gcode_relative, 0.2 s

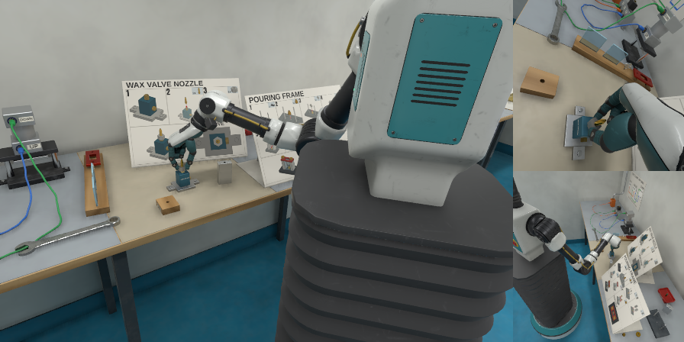R 516 -318 893, 0 0 -100, 93 37 0, 3, tips 15 34 124, 15 61 125, 7 44 71, -10 40 63, -21 39 57. Base. Camera 126 549 1382, 16 -87 -47, -98 -20 5

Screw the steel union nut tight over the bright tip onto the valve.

G91 G1 X0.4 Y0.0 Z-0.2 A0.1 B0.0 C-11.2 S0.0
M100 (middle) 0.0 0.1 -1.1
M100 (ring) 0.0 0.0 -1.2
M100 (little) 0.0 0.0 -1.8
